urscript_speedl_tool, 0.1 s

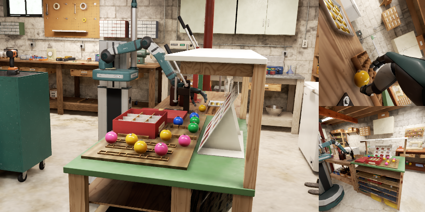R 305 441 2289, 35 85 -39, 93 -38 2, 61, tips 15 8 125, 21 85 126, 4 85 125. Base. Camera 1308, 1 20 98, 100 -3 0

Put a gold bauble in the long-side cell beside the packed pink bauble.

speedl(in_tool([0.001, -0.001, 0.009, 0.00, 0.00, 0.00]), a=5)
rq_move(91)
set_thumb([0.000, 0.000, 0.000])
set_index([0.000, 0.000, 0.000])
set_middle([0.000, 0.000, 0.000])
set_base([0.000, 0.000, 0.00])
